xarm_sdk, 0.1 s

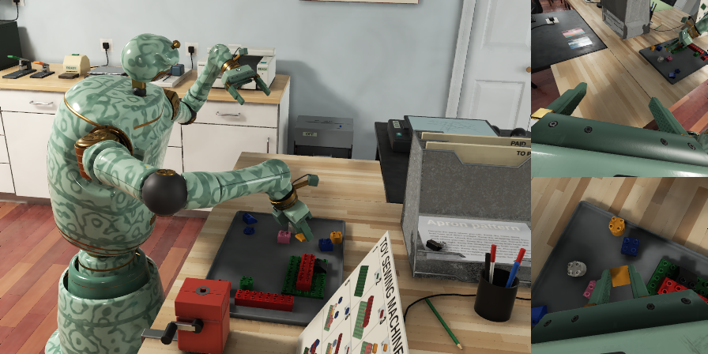R 632 -174 51, 39 31 -87, 62 -78 0, 31. L 415 379 263, 67 -48 -56, -64 -76 -11, 110. Base. Camera 677 -1387 720, -11 91 -39, 99 13 2
right.set_servo_cartesian([632.4, -174.4, 50.8, 179.9, -29.8, 38.4])
right.set_gripper_position(237)
left.set_servo_cartesian([415.3, 378.6, 262.7, -169.0, -55.4, -48.9])
left.set_gripper_position(850)
base.move(0.0, 0.0, 0.0)

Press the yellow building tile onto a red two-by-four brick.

right.set_servo_cartesian([634.9, -201.2, 63.2, 180.0, -29.8, 47.4])
right.set_gripper_position(160)
left.set_servo_cartesian([415.3, 378.5, 262.7, -169.0, -55.3, -48.8])
